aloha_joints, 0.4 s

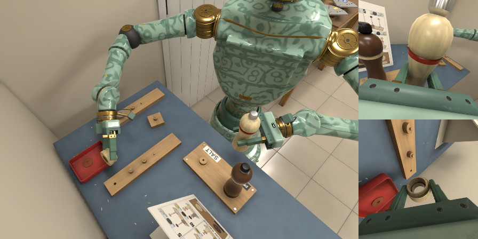R joints 87 65 -84 82 -87 32 -153, 678 -377 954, 75 37 -55, 14 72 68, 56. L joints 72 50 -76 129 37 -26 -132, 479 11 1016, 47 -86 -21, -88 -48 -1, 41. Torso joints 265. Base. Camera 863 -25 1605, -52 -24 -82, -38 92 -2
[1.264, 0.873, -1.323, 2.257, 0.650, -0.458, -2.307, 0.37, 1.514, 1.134, -1.461, 1.437, -1.515, 0.563, -2.679, 0.51, 0.265, 0.000, 0.000, 0.000]

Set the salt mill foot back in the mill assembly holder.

[1.266, 0.874, -1.322, 2.260, 0.652, -0.461, -2.306, 0.28, 1.491, 1.043, -1.403, 1.460, -1.102, 0.891, -2.594, 0.42, 0.264, 0.000, 0.000, 0.000]
